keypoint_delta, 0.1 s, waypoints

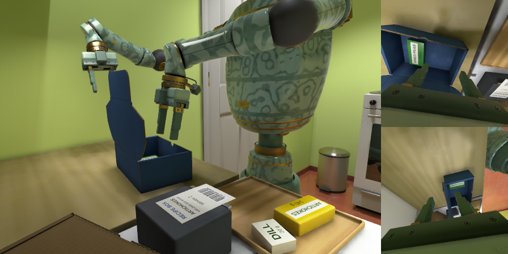R -292 26 812, 19 93 -32, 86 0 52, 50. L -69 145 635, -18 98 -11, 52 0 -86, 75. Base. Camera 279, -1 20 98, 100 3 0

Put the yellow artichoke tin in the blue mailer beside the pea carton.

R501500500498500501499500499 L561497446502501499501501498 B500500500
